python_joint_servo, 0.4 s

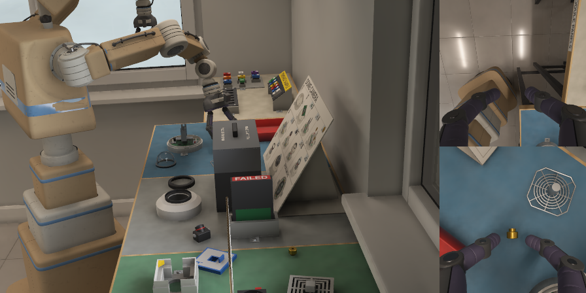R joints 104 5 -130 63 -78 13 -41, 492 -290 810, 3 -37 -93, -100 -10 0, 32, tips 0 -25 146, 0 24 146. L joints 134 15 -140 65 -75 50 -79, 486 302 1005, 0 0 -100, 88 -48 0, 32, tips 0 24 146, 0 -24 147. Torso joints 413. Base. Camera -421 -1974 1526, 44 82 -36, 87 -49 -6
right.servo_j([1.823, 0.090, -2.260, 1.107, -1.359, 0.233, -0.708])
right.gripper.move(0.032)
right.move_thumb(0.000, -0.025, 0.146)
right.move_index(0.000, 0.024, 0.146)
left.servo_j([2.335, 0.256, -2.439, 1.140, -1.311, 0.878, -1.378])
left.gripper.move(0.032)
left.move_thumb(0.000, 0.024, 0.146)
left.move_index(0.000, -0.024, 0.147)
torso.move(0.413)
base.move(0.000, 0.000, 0.000)

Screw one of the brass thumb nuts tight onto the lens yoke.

right.servo_j([1.673, -0.246, -2.457, 0.800, -1.483, 0.240, -0.712])
left.move_thumb(0.000, 0.025, 0.146)
base.move(0.000, 0.000, 0.001)
